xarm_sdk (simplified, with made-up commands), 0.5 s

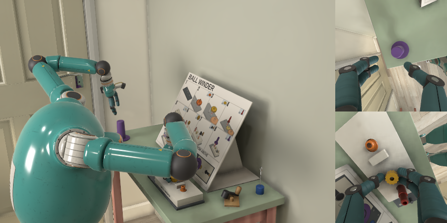R 378 -100 953, -1 -1 -100, -93 36 0, 29, tips 0 -24 145, 12 22 146, -12 23 147. L 253 489 1071, 22 22 -95, -23 -94 -27, 55, tips 0 37 145, 12 -35 147, -12 -36 147. Base. Camera -35 -1433 1722, 27 90 -33, 96 -29 -3
right.set_servo_cartesian([377.9, -100.2, 953.4, 180.0, -0.8, -110.9])
right.set_gripper_position(194)
right.move_thumb(0.0, -23.6, 145.2)
right.move_index(11.5, 21.8, 146.4)
right.move_middle(-11.5, 22.8, 146.7)
left.set_servo_cartesian([253.3, 489.2, 1071.0, -164.3, -9.1, -16.3])
left.set_gripper_position(374)
left.move_thumb(0.0, 37.0, 145.2)
left.move_index(11.5, -35.4, 146.6)
left.move_middle(-11.5, -35.6, 146.8)
base.move(0.0, 0.0, 0.0)

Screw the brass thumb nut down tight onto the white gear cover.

right.set_servo_cartesian([379.9, -99.5, 953.2, 179.6, -0.7, -61.2])
right.set_gripper_position(256)
right.move_thumb(0.0, -27.9, 145.1)
right.move_index(11.5, 27.5, 146.4)
right.move_middle(-11.5, 27.3, 146.7)
left.set_gripper_position(373)
left.move_thumb(0.0, 37.0, 145.6)
left.move_index(11.5, -35.4, 146.8)
left.move_middle(-11.5, -35.5, 146.9)
base.move(-0.1, 0.1, 0.0)
